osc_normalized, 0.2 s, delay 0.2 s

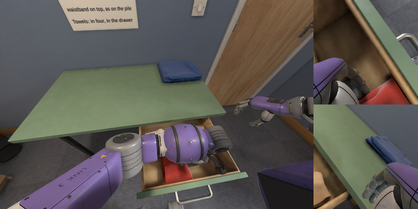R 374 -423 872, 8 3 -100, 90 42 9, 50, tips 15 14 124, 21 79 125, 4 80 126, -12 80 122. L 273 -164 701, -4 71 -71, -4 71 71, 51, tips 15 -14 124, 21 -80 125, 4 -80 125, -13 -80 122. Base. Head -9 49. Camera 181 -12 1246, 65 -10 -75, -15 -99 0

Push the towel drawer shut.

[0.000, 0.000, 0.000, 0.000, 0.000, 0.000, -0.05, 0.000, 0.000, 0.000, 0.000, 0.000, 0.000, 0.000, 0.000, 0.000, 0.000, 0.000, 0.000, -0.002, -0.068, 0.040, -0.161, -0.005, -0.001, -0.06, 0.000, 0.000, 0.000, 0.000, 0.000, 0.000, 0.000, 0.000, 0.000, 0.000, 0.000, 0.000, 0.000, 0.000, 0.000, 0.000, 0.000]
